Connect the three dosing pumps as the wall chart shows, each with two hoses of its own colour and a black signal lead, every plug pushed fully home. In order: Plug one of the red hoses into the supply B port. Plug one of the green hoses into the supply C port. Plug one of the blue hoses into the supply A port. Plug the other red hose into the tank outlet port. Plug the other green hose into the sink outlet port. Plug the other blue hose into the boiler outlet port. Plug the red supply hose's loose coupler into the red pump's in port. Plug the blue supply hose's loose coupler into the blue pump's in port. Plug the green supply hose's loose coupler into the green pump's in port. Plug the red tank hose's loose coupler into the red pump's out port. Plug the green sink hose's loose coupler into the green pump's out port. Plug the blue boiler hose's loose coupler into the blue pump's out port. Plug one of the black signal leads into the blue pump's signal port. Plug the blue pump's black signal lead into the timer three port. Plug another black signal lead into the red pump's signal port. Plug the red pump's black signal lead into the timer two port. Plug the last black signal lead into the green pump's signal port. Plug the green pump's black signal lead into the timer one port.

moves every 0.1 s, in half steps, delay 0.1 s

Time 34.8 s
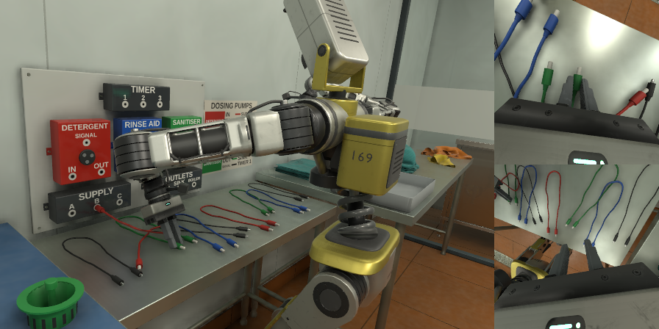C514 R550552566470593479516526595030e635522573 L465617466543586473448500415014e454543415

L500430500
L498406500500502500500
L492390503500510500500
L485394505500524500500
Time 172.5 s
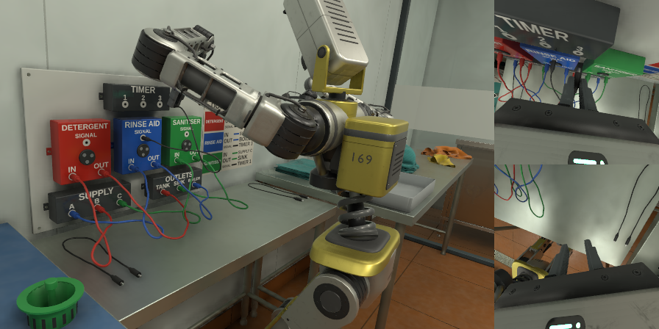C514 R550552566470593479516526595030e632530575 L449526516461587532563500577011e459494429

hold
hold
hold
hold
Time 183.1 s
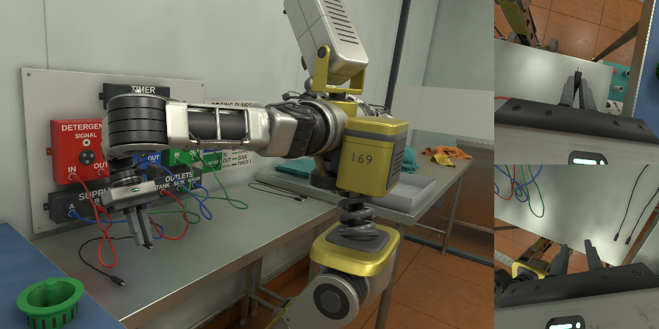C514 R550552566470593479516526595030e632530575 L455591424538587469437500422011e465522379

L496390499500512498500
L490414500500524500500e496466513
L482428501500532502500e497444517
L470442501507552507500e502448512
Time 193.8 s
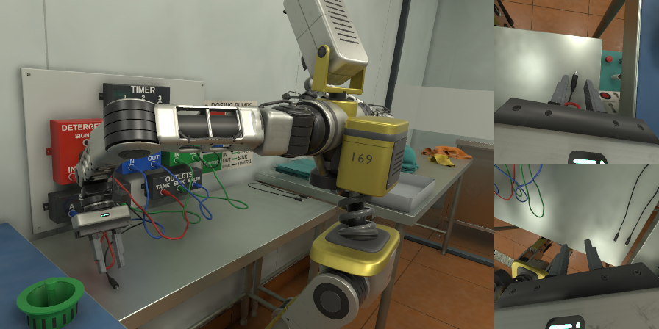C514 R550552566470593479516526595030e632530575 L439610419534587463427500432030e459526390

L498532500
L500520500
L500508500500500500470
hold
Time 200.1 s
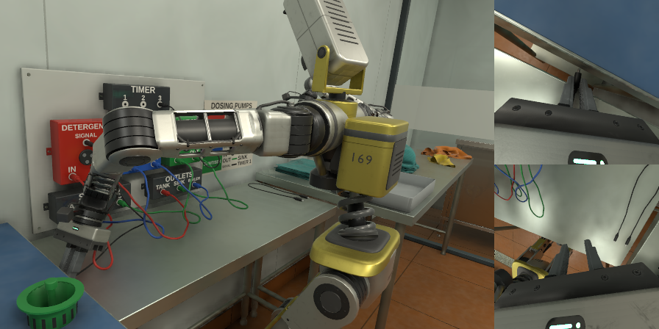C514 R550552566470593479516526595030e632530575 L414618416481588457409500541011e459529391

L516462511
L539442514
L562428510
L575410500
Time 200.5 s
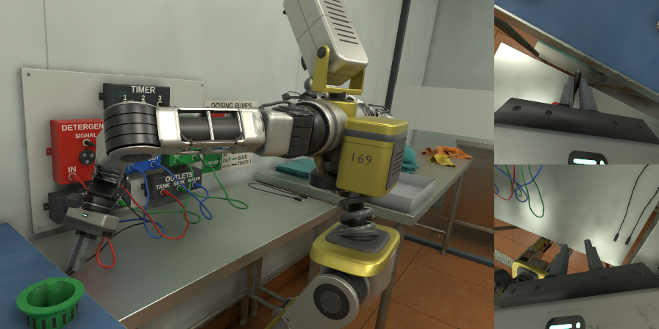C514 R549552566470593479516526595030e632530575 L422606419480588457409500541011e462526384

L575394487
L557382486
L535374490
L514370502500504498500
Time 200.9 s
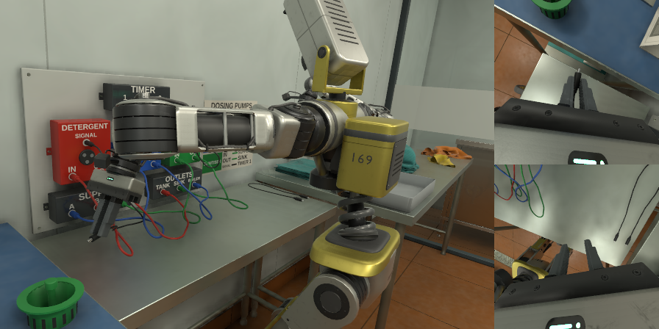C514 R550552566470593479516526595030e632530575 L433585417480588457409499542011e469524375

L500372514504512497500e506472497
L490386536507530495500
L481404558511546492500
L480428576509556490500
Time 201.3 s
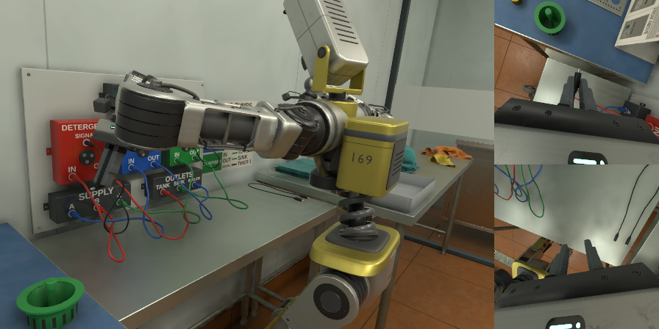C514 R550552566470593479516526595030e632530575 L432556424475591467420500560011e470517375

L482444586507562493500
L487452593504564497500
L494454596500562502500e479458546
L500456597497560509500e480462550
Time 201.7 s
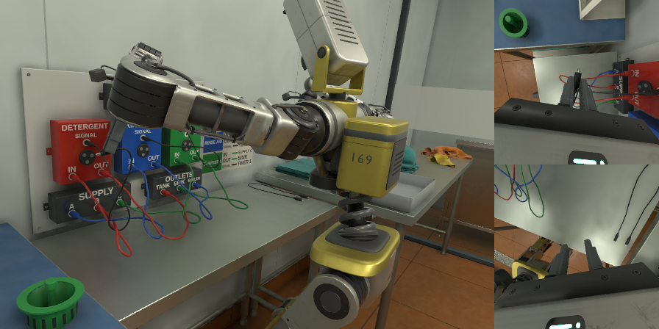C514 R549552566470593479516526595030e632530575 L430545444466593483455500589011e464509384

L504456599498560511500e484466547
L511458600498560512500
L515456599498558514500
L523458600500558510500
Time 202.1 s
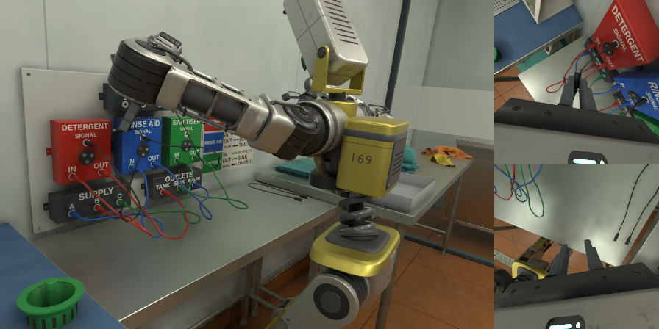C514 R550552566470593479516526595030e632530575 L432536465453588499499501600011e461502395

L527458599501556506500
L532460596503556504500
L535462598502556502500e497476545
L529470599502554502500
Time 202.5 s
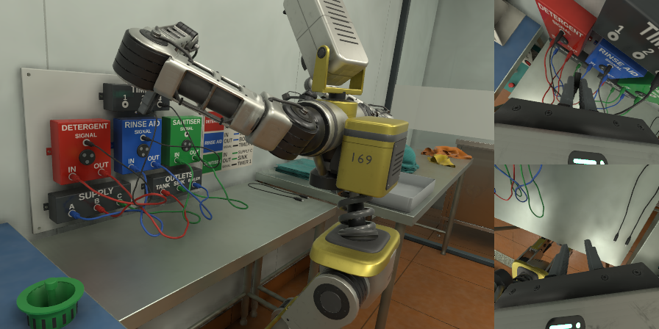C514 R549552566470593479516526595030e632530575 L438528484454587517535500594011e460498403

L520480596502548502500
L502496575500534500500
L488508549500518500500
L486510525
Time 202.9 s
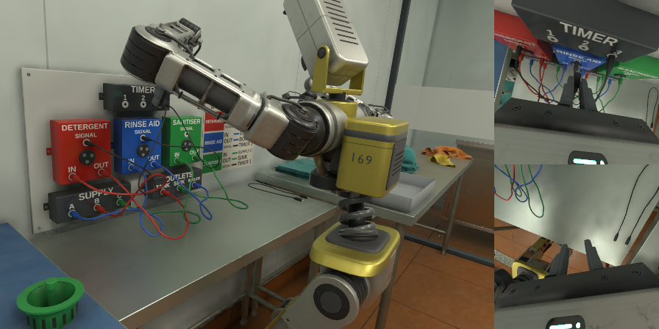C514 R550552566470593479516526595030e632530575 L440525503461587531563500578011e458496416

L491506510
hold
hold
hold
L483500505508502509500
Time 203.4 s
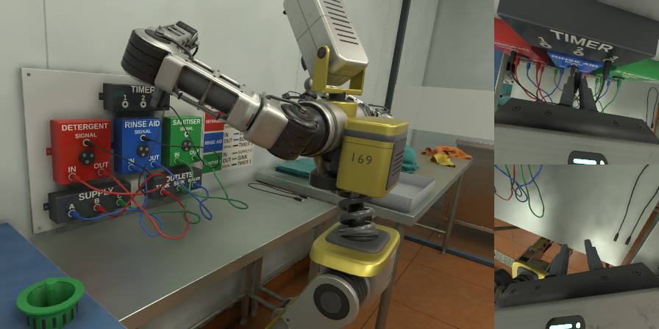C514 R550552566470593479516526595030e632530575 L439526504461587531563500578011e458496417

L467500510515504516500
L469502511512502512500
L478502514
L484500515
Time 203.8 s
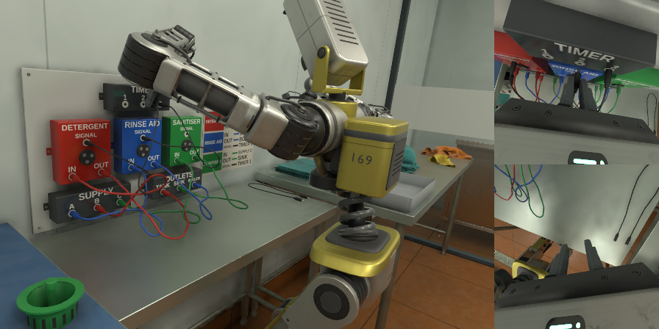C514 R549552566470593479516526595030e632530575 L434526506455581538564499577011e457498415

L484500513
L482500513
L479498518
L479498518
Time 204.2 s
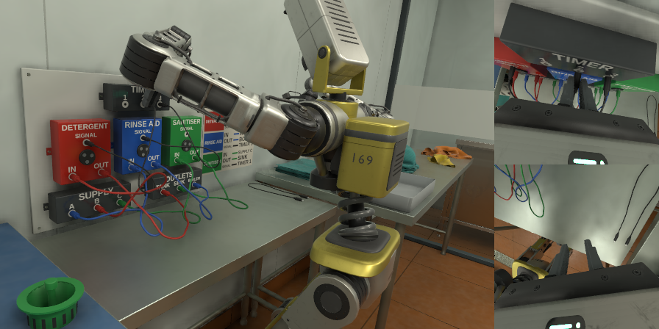C514 R550552565470593479516526595030e632530575 L431526508456581538564500577011e457499417

L482498513
L489500508
L496502503
L498502502
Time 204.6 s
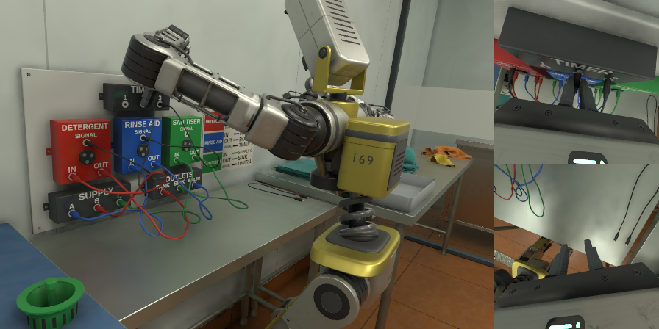C514 R550552565470593479516526595030e632530575 L431526508456582537564500577011e457499418

hold
hold
L500500500500500500500
hold
hold
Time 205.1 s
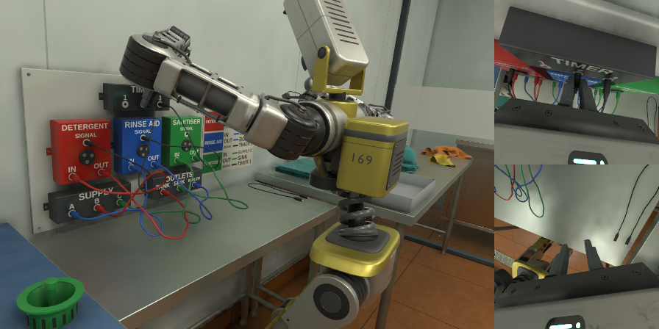C514 R549552566470593479516526595030e632530575 L431526508455581538564500577011e457499417

hold
L500500500500500500518
hold
hold
hold
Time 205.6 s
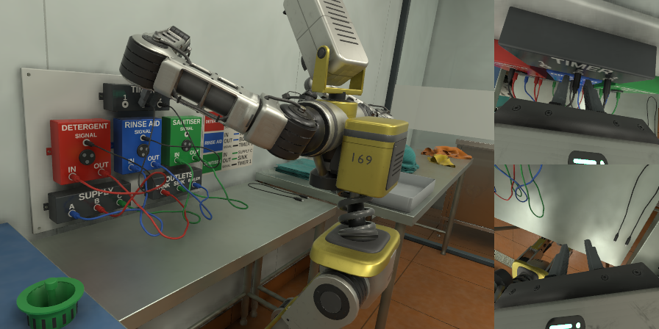C514 R550552566470593479516526595030e632530575 L431526508455581538564500577029e457499417

R500504502500494500500 L504494497
R503512506502482502500 L514478487
R508524509505464503500 L525466465500500498500
R513538514505444507500 L533466432501500494500
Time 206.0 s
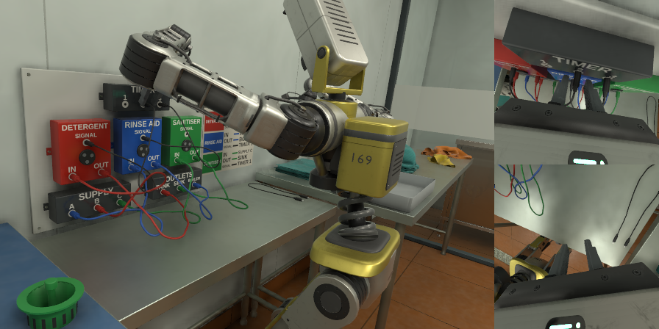C514 R550554566472593477506525597030e632531575 L433523506455581538564500577029e458497415

R515548518506430509500 L530484402500498488500
R517552519506422509500 L516518388501498484500
R518552521506418509500 L503546384501496480500
R518554521504418512500 L497560385500496478500
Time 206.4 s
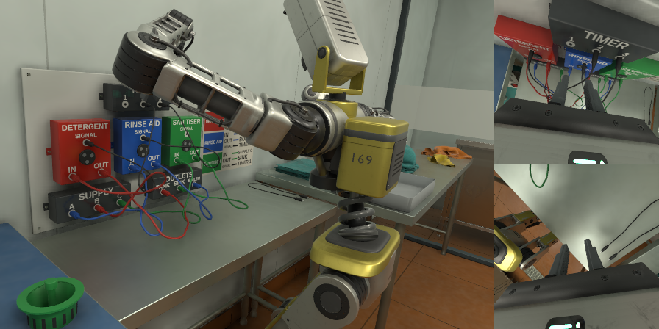C514 R553563570479593469462521590030e633532574 L437522489461584538563494577029e460501400

R518554521500418512500 L495562385498498478500
R518554521500418512500 L497562385498498478500
R518554521498418512500 L497560383500498478500
R518554521496416513500 L497558383502500477500
